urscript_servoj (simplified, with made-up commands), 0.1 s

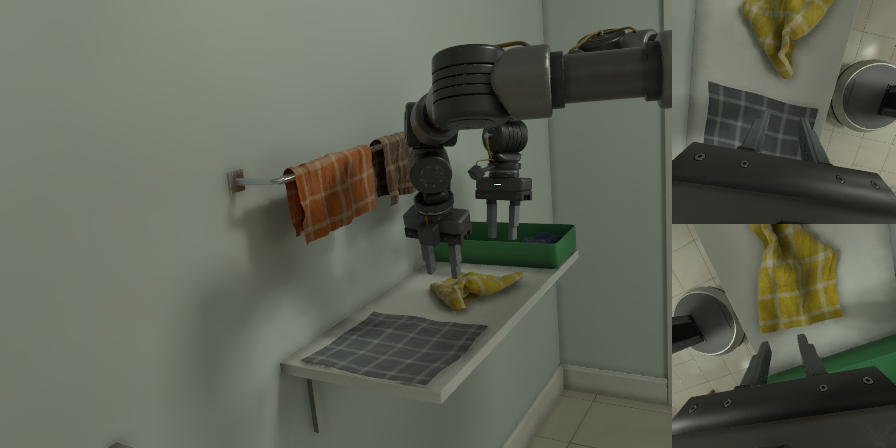R joints 91 17 -107 74 -65 10 66, 610 -135 927, 3 17 -98, 99 -13 0, 38. L joints 93 23 -109 80 -58 9 59, 614 144 936, 9 -25 -96, -100 0 -9, 39. Torso joints 784. Base. Camera 41 1253 1339, 57 -79 -23, -82 -56 -12
right: servoj([1.5921, 0.3050, -1.8715, 1.2976, -1.1281, 0.1674, 1.1584])
right: rq_move(168)
left: servoj([1.6173, 0.3964, -1.8983, 1.4011, -1.0060, 0.1527, 1.0374])
left: rq_move(164)
set_torso([0.784])
set_base([0.000, 0.000, 0.0000])

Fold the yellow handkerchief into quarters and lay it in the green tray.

right: servoj([1.5937, 0.2948, -1.8754, 1.2866, -1.1346, 0.1714, 1.1580])
left: servoj([1.6119, 0.4086, -1.8890, 1.4197, -0.9983, 0.1367, 1.0579])
set_base([0.000, 0.000, 0.0003])
